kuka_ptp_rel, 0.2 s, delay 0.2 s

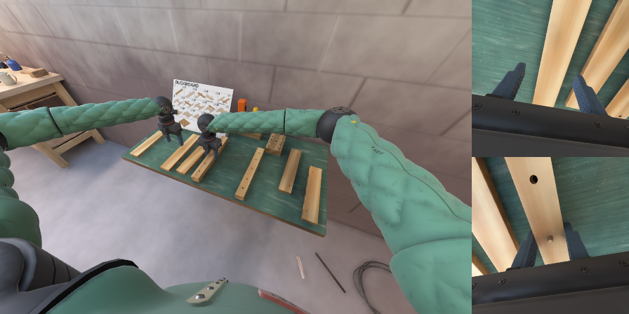R joints 83 2 -101 83 -96 77 -85, 715 260 35, 0 0 -100, -22 -98 0, 39. L joints 82 68 -94 104 84 -79 25, 730 467 89, 0 0 -100, -20 -98 0, 73. Torso joints 688. Base. Head 11 45. Camera 144 22 648, 68 13 -72, 18 -98 0

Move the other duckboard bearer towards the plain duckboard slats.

R: PTP_REL {A1 -0.28, A2 -0.04, A3 -0.21, A4 -0.16, A5 -0.23, A6 -0.27, A7 -0.04}
R: GRIP(29.3)
